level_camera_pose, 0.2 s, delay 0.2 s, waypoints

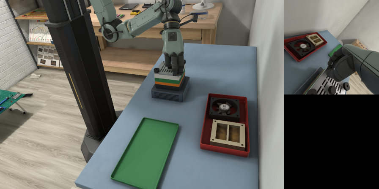R 96 470 782, 1 100 0, -13 0 -99, 17, tips 20 38 148, 30 74 149, 8 75 149, -14 51 68. Camera 623, -7 60 80, 99 12 0
R524617445501600500487500401017t500500500i500500500m500500500r500500500

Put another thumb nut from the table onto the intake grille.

R524617446500600500474500403017t500499500i501500500m501500500r501499500
